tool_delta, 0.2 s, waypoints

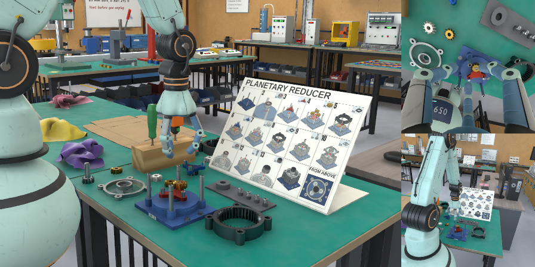R -58 318 984, 0 100 0, 55 0 -83, 47, tips 0 -31 146, 27 15 146, -27 16 147. Base. Camera 452, 0 27 96, 100 0 0

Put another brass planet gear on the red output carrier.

R515456524500500524500t500500500i500501501m500499499
